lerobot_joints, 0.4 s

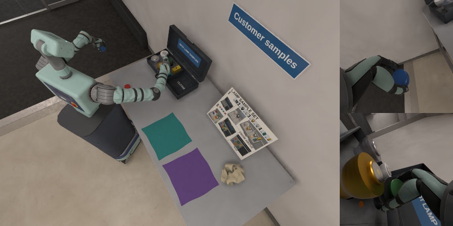R joints 46 47 -46 65 73 -9 -26, 685 -278 88, 61 -1 -80, 66 57 50, 68, tips 13 -1 106, 18 80 106, 3 78 105. L joints 30 44 -14 121 72 -116 77, 480 252 172, 0 0 -100, -100 -1 0, 44, tips 13 -11 104, 18 -67 105, 3 -69 106. Torso joints 296. Base. Camera -217 -814 1207, 37 22 -90, 48 -88 -2
{"right_j1.pos": 46.5, "right_j2.pos": 46.6, "right_j3.pos": -46.3, "right_j4.pos": 64.6, "right_j5.pos": 72.8, "right_j6.pos": -9.4, "right_j7.pos": -26.3, "right_grip.pos": 84, "right_thumb_x.pos": 12.7, "right_thumb_y.pos": -1.3, "right_thumb_z.pos": 105.7, "right_index_x.pos": 17.5, "right_index_y.pos": 79.6, "right_index_z.pos": 106.5, "right_middle_x.pos": 3.1, "right_middle_y.pos": 78.3, "right_middle_z.pos": 105.2, "left_j1.pos": 29.9, "left_j2.pos": 43.7, "left_j3.pos": -14.2, "left_j4.pos": 120.7, "left_j5.pos": 71.7, "left_j6.pos": -115.5, "left_j7.pos": 76.6, "left_grip.pos": 55, "left_thumb_x.pos": 13.3, "left_thumb_y.pos": -10.9, "left_thumb_z.pos": 104.5, "left_index_x.pos": 17.9, "left_index_y.pos": -67.3, "left_index_z.pos": 105.4, "left_middle_x.pos": 3.3, "left_middle_y.pos": -68.7, "left_middle_z.pos": 105.5, "t1.pos": 295.6, "forward.pos": 0.0, "left.pos": 0.0, "turn_left.pos": 0.0}

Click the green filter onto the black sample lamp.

{"right_j1.pos": 43.3, "right_j2.pos": 41.6, "right_j3.pos": -32.6, "right_j4.pos": 65.5, "right_j5.pos": 61.2, "right_j6.pos": -23.6, "right_j7.pos": -12.9, "right_grip.pos": 65, "right_thumb_x.pos": 11.7, "right_thumb_y.pos": 15.7, "right_thumb_z.pos": 106.7, "right_index_x.pos": 17.7, "right_index_y.pos": 70.8, "right_index_z.pos": 108.0, "right_middle_x.pos": 3.4, "right_middle_y.pos": 69.7, "right_middle_z.pos": 104.4, "left_j1.pos": 29.9, "left_j2.pos": 43.7, "left_j3.pos": -14.2, "left_j4.pos": 120.6, "left_j5.pos": 71.6, "left_j6.pos": -115.4, "left_j7.pos": 76.5, "left_grip.pos": 37, "left_thumb_x.pos": 13.9, "left_thumb_y.pos": -27.9, "left_thumb_z.pos": 101.6, "left_index_x.pos": 17.3, "left_index_y.pos": -56.6, "left_index_z.pos": 104.2, "left_middle_x.pos": 3.0, "left_middle_y.pos": -62.7, "left_middle_z.pos": 104.5, "t1.pos": 296.1, "forward.pos": 0.1, "left.pos": 0.1, "turn_left.pos": 0.0}
